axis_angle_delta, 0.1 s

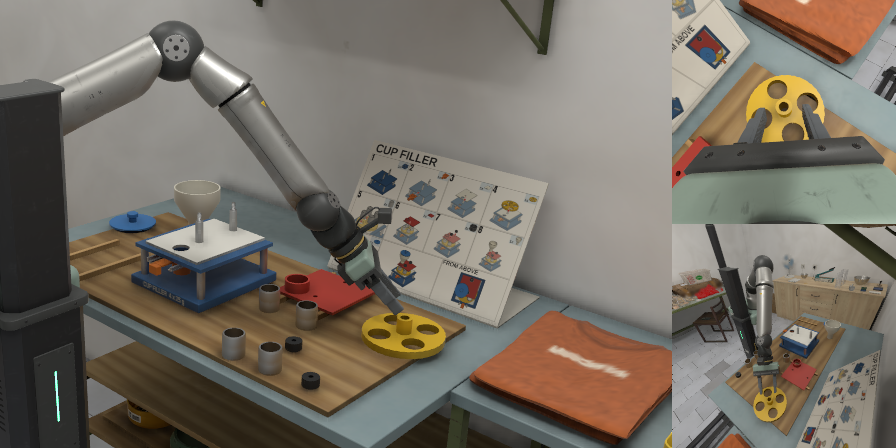R -436 -542 891, -50 -43 -76, -65 76 0, 52. Base. Camera -1266 688 1590, 58 -73 -35, -77 -64 5

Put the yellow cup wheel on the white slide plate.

position: 0.0 -0.1 -0.3; rotation: -0.93 0.36 0.05 0.3
base: 0.0 0.0 0.0
